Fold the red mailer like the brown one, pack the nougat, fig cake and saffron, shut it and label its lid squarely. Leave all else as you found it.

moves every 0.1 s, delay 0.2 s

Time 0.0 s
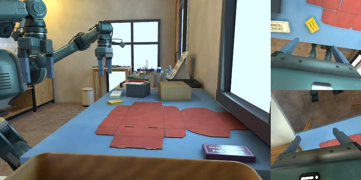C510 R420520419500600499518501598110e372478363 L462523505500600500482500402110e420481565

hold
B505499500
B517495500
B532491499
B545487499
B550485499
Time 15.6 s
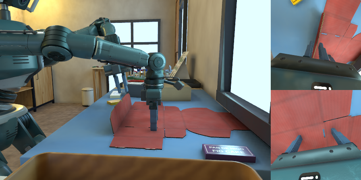C510 R514561426500600500487500401100e444491405 L485539476524597497596475489024e455462546

L502506519500500495500e490510523
L502503507
hold
hold
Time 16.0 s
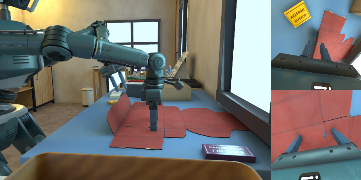C510 R514561426500600500487500401100e444491405 L483540491539592495591461489030e447464562

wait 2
L502502499
hold
L502502499
hold
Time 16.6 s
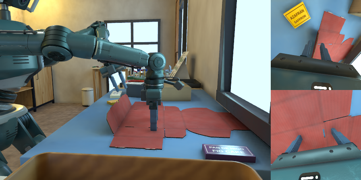C510 R514561426500600500487500401100e444491405 L483540491539592495591461489030e447465562

hold
R489513494500501500500 L498501497499501500500
R479513488500503500500 L493501494499502500500
R470513484500505502500 L489501492500502500500
R468513483501505503500 L487501491501502500500
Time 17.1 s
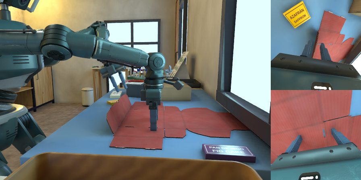C510 R512561425502600500486500401100e443486396 L483540491539592494591461488030e447465562

R470513485501504502500 L487501491500502500500
R473513486501503502500 L486500491500502500500
R473514487501503502500 L486500491500502500500
R475514487 L487500491500502500500
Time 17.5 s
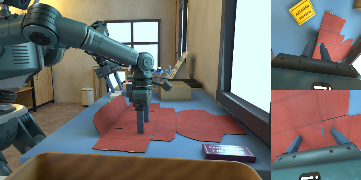C510 R503561419502600499481500402099e440480386 L478541487539592493591460486030e448464560

R484514492501500503500 L492501494
R494514497501497503500
L501501499
R498513499
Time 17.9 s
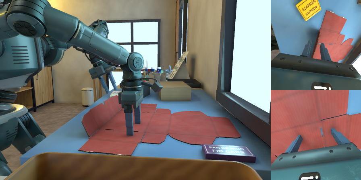C510 R496561416502600499479500402099e437476379 L472540484539592492590460484030e449463558

hold
hold
L511513500500502499500
L519525501500503498496e506511498
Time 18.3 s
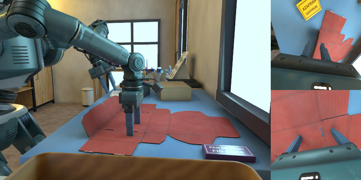C510 R496561416501600500480500402099e437477379 L472540484539592492590460484030e449463558

L518527501
L512522498500501500496
L508515498500500500496
L504508499500500500496
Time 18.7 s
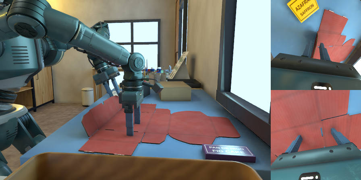C510 R496561416501600500480500402099e437477379 L478549484541591491589459481024e452468556

L502503499500500500496
L502501499501502500496
L506499498505511499496e501505501
L510497496509522499496e501503500
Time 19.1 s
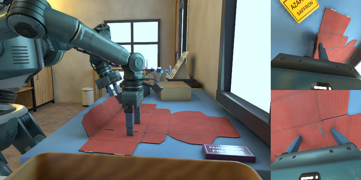C510 R496561416501600500480500402099e437477379 L479552484541591491589458481018e453469555

L514495493515534499496
L516494488519544498497
L515494484521549498497
L513495482521550498500
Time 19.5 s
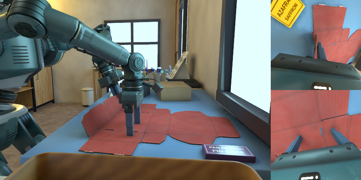C510 R496561416501600500480500402099e437477379 L483551482540591491578462450010e454469554

L510496480521550498497e505487475
L506498479520550498500e505489473
L501499478520551498500e505492475
L497501479519550498500e504494476
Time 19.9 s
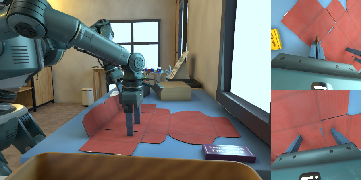C510 R496561416501600500480500402099e437477379 L488548474536593492511487401002e456462542

L494503480519550498500e504496478
L491504482518549498505e503496480
L489505486517546498500e502496483
L488505489516544499500e501496485
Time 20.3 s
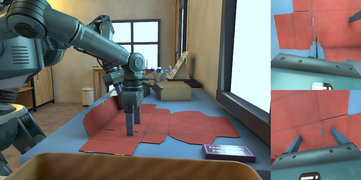C510 R496561416501600500480500402099e437477379 L487548466534594492448512415002e458461535

L488505493514539499500
L491504496511529499500
L501501500502502500500
L510499503492475502505
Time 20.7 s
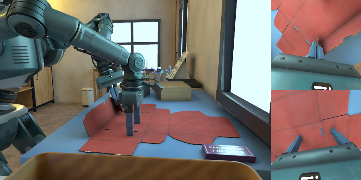C510 R496561416501600500480500402099e437476379 L481550461532594492409528468002e458459529

L516496508486458502500
L517496512483452501521e498502515
L514497515482452500500e496500517
L511497516482454500500e496501519
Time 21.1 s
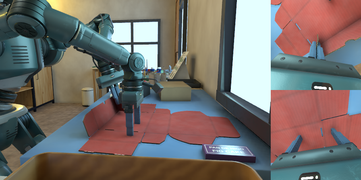C510 R496561416501600500480500402099e437476379 L483549463532594493420523445002e459461531

L505495515483460499500
L499490514486468497500
L492480511491479498500
L492472509495488501496
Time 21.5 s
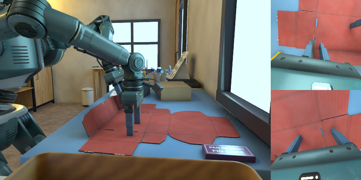C510 R496561416501600500480500402099e437477379 L488547469538592491473502404023e457461539

L513479509500496506500
L538493509503502510496
L551503510504505512496
L551507512504505512500
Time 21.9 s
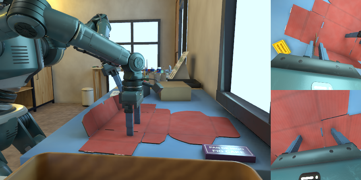C510 R496561416501600500480500402099e437477379 L487537474538592492494494400019e453458546

L551510513504505512496
L550513512504505512500
L547516511504505512497
L541519509503505511500
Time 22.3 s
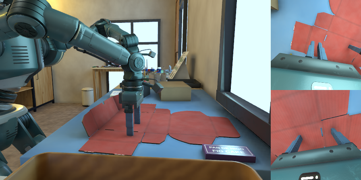C510 R496561416501600500480500402099e437477379 L511540480518598496487498401011e460469539

L535522506503505509497
L528522503502504507500
L517516501502502504500
L508508500
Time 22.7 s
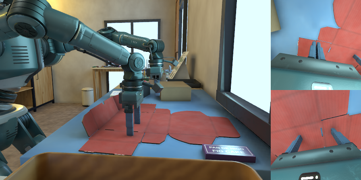C510 R496561416501600500480500402099e437476379 L527548484502600499480499402000e465482523

L503502500500500500500
L502501500
hold
hold
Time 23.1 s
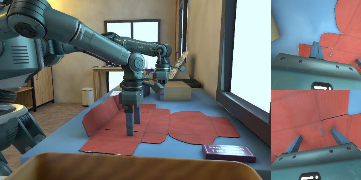C510 R496561416501600500480500402099e437477379 L530550485500600499479499402000e465484520

L501512499
L501526499
L500530499501500500500
L500524498
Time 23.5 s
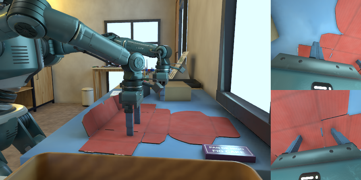C510 R496561416501600500480500402099e437477379 L530554484500600499479499402000e465485520

L500514493
L499506488
L498502487
R498513500 L499496490
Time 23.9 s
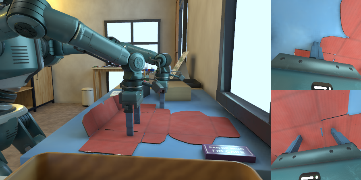C510 R496561416501600500480500402099e437477379 L529561484500600501480501402000e466490518

L498489490
L498482488
L497480484
L496479480e498486493
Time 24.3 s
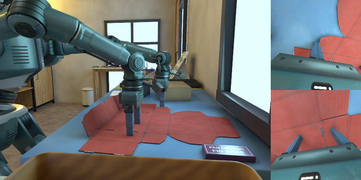C510 R496561416501600500480500402099e437476379 L529557482501600502480502402000e466489517

L495481475e498488489
L494484471e497490486
L493490468
L493497467
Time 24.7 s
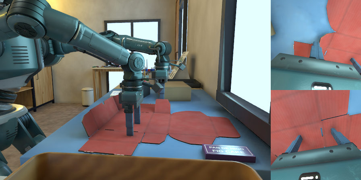C510 R496561415501600500480500402099e437477379 L528546475501600501480501402000e465482513

L494503467497500501500
L495503471494500501500
L495508473493500501500
L496512475493500502500
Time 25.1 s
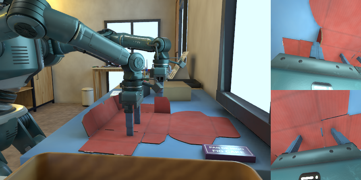C510 R496561415501600500480500402099e437477379 L525545463500600498480498402000e464482507

L496515478494500502500
L497516481495500501500
L498518484497500501500
L498519485
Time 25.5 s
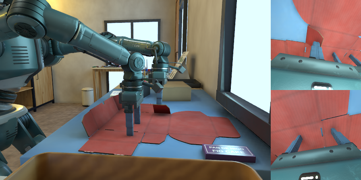C510 R496561415501600500480500402099e437477379 L523550453498599489480489403000e464486503

L499517488499500500500
L500513493
L502498501502500500500
L503479508505500499500
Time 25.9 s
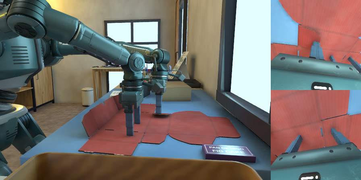C510 R496561415501600500480500402099e437477379 L522557448497599486480486403000e463492498

L505465519507500498500
L506460530508500499500
L506467540507500499500
L504478547505500499500
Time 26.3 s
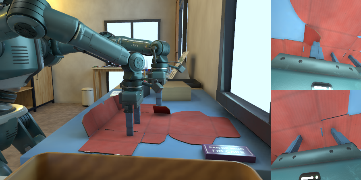C510 R496561415501600500480500402099e437477379 L523546453499600494480494402000e463486499

L500489554503500500500
L495498556e498483556
L490507556e494487557
L486512556e490492557
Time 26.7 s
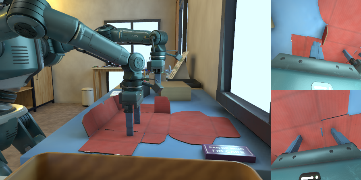C510 R496561415501600500480500402099e437477379 L522538477501600500479500402000e464474523

L483518554
L483522550
L485524541
L488523531
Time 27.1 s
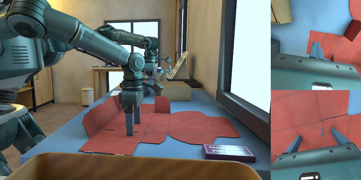C510 R496561415501600500480500402099e437477379 L516543498501600500479500402000e460472541

L492517518
hold
hold
hold
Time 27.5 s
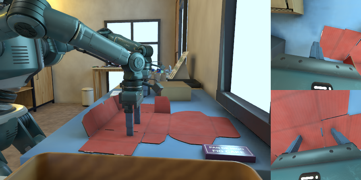C510 R496561415501600500480500402099e437477379 L511551510500600500479500402000e455475554

L501516499
L501528498
L501529497
L501519496e504505494
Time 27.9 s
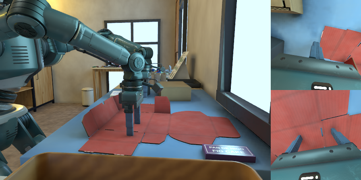C510 R496561415501600500480500402099e437477379 L511555509500600500479500402000e456476554

L499510491
L498503487
L498498488
L499491490499501501500
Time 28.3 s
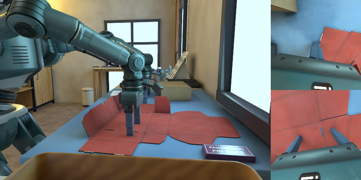C510 R496561415501600500480500402099e437477379 L511561507501600501480501402000e457479552

L499483489
L499480486
L498480484
L498483484
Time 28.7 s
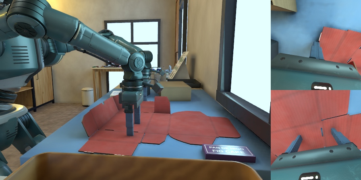C510 R496561415501600500480500402100e437477379 L510556506500600502480502402000e457477551

L501498497
L504516511
L505527514
L503526507
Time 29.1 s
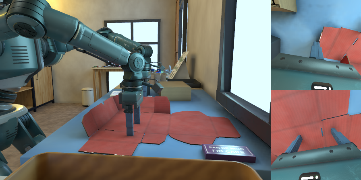C510 R496561415501600500480500402100e437477379 L510554506500600501479501402000e457476552

L500515496
L499502489e502497494
L499486489e500488495
L499473488
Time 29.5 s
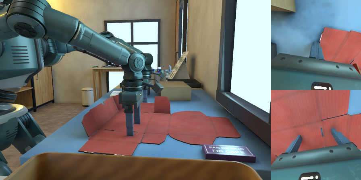C510 R496561415501600500480500402100e437476379 L511560507500600501479501402000e457480552

L498462482
L497455476
L495455468
L493459462
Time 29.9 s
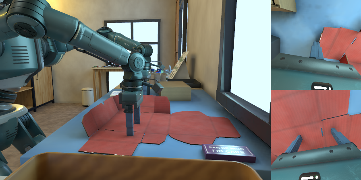C510 R496561415501600500480500402100e437477379 L509545501500600501479501402000e457472549

L492466456
L491474452e504484469
L491484453e504488469
L492491457e505494470
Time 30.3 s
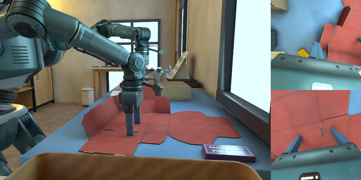C510 R496561415501600500480500402100e437477379 L505530483500600500479500402000e458464539

L494497466e504498476
L496499476e502498482
L499489488
R498511501500497500460 L501482497500500500540
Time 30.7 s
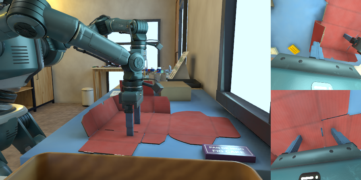C510 R496561415501600500480500402100e437477379 L502526468500600500479500402000e460462528

R500498502499488498460 L498498493
R500482502498477496460 L494524485
R496462498497468492460 L492546483
R487451495495462490460 L492556485
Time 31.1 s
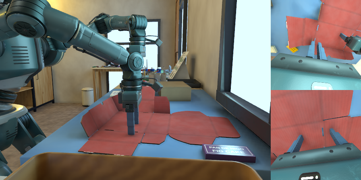C510 R496560416503600499491499400086e437476379 L501525466500600500479500402014e459461527

R475453491493461491460 L493563489e509526488
R466463488491462492467 L495561493e507526491
R457475486490462492500 L497548497e505522494
R450486486489462492500 L499533500
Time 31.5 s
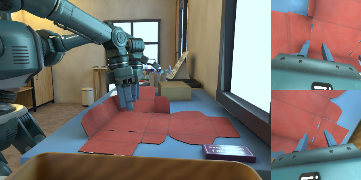C510 R489541413518598496543489411050e428463369 L499549460500600501479501402040e463471522

R446498488487463493500 L500520500
R447507491486464493500e470504471 L500515500
R456514494486469495500e480513476 L500515501
R468517496489477496500e489518482
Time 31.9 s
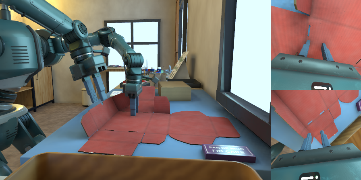C510 R467535408533594493581468451030e412454355 L498560459501600500479500402039e464478520

R484512498494488499500e496513490
R496505499498496500500
hold
hold
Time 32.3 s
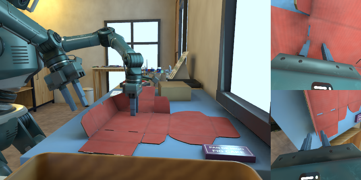C510 R455540406541591492589458481030e406461347 L498560459501600499479500402039e464478520

hold
hold
R503502499
R504502499
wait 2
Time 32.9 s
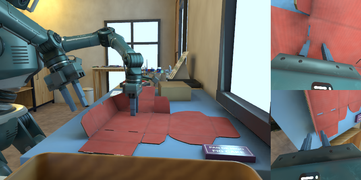C510 R455540406541591492589458481030e406461347 L498560459501600500479500402039e464478520

hold
R505514496500500499500
R509526494499499498496e508525494
R511529494
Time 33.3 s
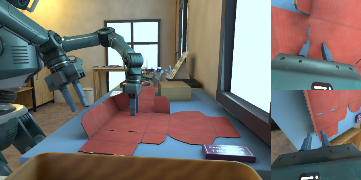C510 R456541406541591492589458481030e406461347 L498560459501600499479500402039e464478520

R511523496500500499496
R508515498
R505508499500500500496
hold
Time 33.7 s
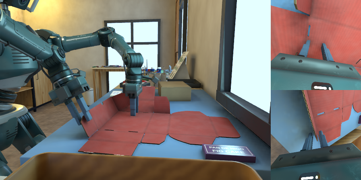C510 R459551404543590491588456482022e410469346 L498560459501600499479500402039e465478520

R503501500499499501496
R506499499495490502500
R511497499490478503496e500501500
R516495501485466505500e504498505
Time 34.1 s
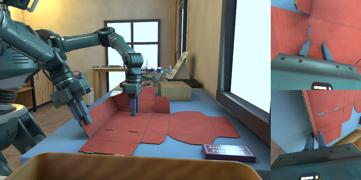C510 R460552404543590491589456485014e411470346 L498560459501600500479500402039e465478520

R520494504481456507497
R521493508479452507500
R519494511478451506497
R517496515479450506500e515484522
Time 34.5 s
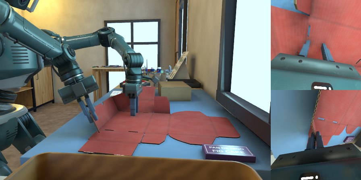C510 R467549405540591492584466542005e413468349 L498560459501600500479500402039e464478520

R514498517479450507500e515485523
R510500519480450506500e514489523
R506502521480450506500
R502503520481451506505
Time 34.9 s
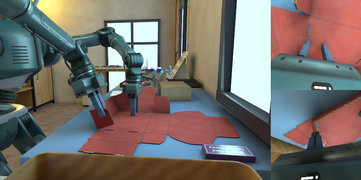C510 R473548412538592492533495594002e419462358 L498560459501600500479500402039e465478520

R499505519482452507500
R495506517483454506500
R493506516484455506500e507494515
R492506512486461505500
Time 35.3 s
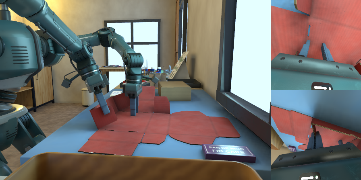C510 R473549420536593493462522590003e424459366 L498560459501600500479500402039e464478520

R493505507490471504500
R500501499499497501500
R508498491509525498500
R511496485516542496500
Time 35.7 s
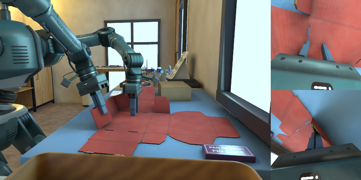C510 R470550425534594493425532558003e427457372 L498560459501600499479500402039e465478520

R510496481518548495521e491504483
R506497479519549494500e489503482
R502497479518546493500e488506479
R498495483516539492500e487513475
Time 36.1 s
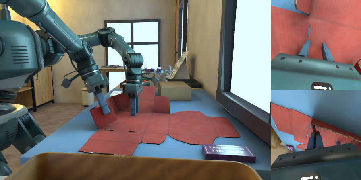C510 R473548419536593492474518595008e425458367 L498560459501600500479500402039e464478520

R494491487513532492500e486512476
R489480492509521495500e484499484
R488472496507515498496e483489489
R503479491512525501500e488495492
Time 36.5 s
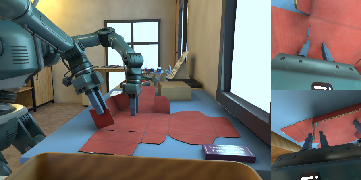C510 R471544413542590491528496596024e419462357 L498560459501600500479500402039e464478520

R521494483518538504496e496506493
R530501479520545505496e502511496
R530502479519546505496e505510499
R529503479518547505496e507510501
